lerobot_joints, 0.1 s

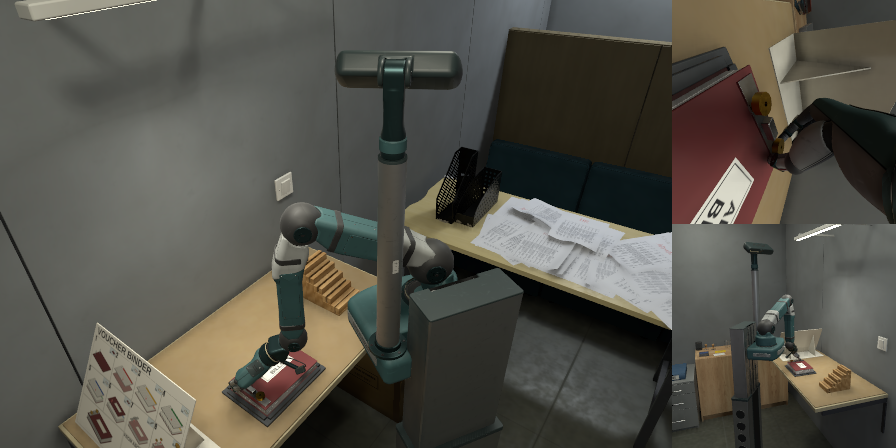R joints -76 58 120 -50 -54, 205 502 64, 57 28 -77, -44 90 0, 12, tips 15 28 124, 15 66 126, 6 43 74. Torso joints 879. Base. Camera -771 536 1188, 79 -28 -54, -36 -93 -4
{"j1.pos": -75.9, "j2.pos": 58.4, "j3.pos": 119.7, "j4.pos": -49.9, "j5.pos": -54.0, "grip.pos": 12, "thumb_x.pos": 15.1, "thumb_y.pos": 28.1, "thumb_z.pos": 124.4, "index_x.pos": 15.4, "index_y.pos": 66.0, "index_z.pos": 125.6, "middle_x.pos": 5.8, "middle_y.pos": 43.5, "middle_z.pos": 74.3, "t1.pos": 878.9, "forward.pos": 0.0, "left.pos": 0.0, "turn_left.pos": 0.0}

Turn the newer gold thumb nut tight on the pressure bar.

{"j1.pos": -75.5, "j2.pos": 56.6, "j3.pos": 118.5, "j4.pos": -43.2, "j5.pos": -48.2, "grip.pos": 0, "thumb_x.pos": 15.1, "thumb_y.pos": 29.1, "thumb_z.pos": 123.4, "index_x.pos": 15.4, "index_y.pos": 64.0, "index_z.pos": 124.6, "middle_x.pos": 5.7, "middle_y.pos": 43.7, "middle_z.pos": 74.5, "t1.pos": 878.9, "forward.pos": 0.0, "left.pos": 0.0, "turn_left.pos": 0.0}
